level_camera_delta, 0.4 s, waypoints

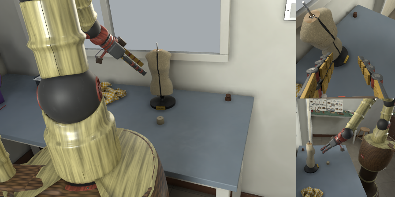R -86 443 1094, 58 77 27, 32 9 -94, 58. Base. Camera 692, -5 48 88, 99 11 0

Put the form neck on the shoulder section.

R525633405497461497500 B500500500
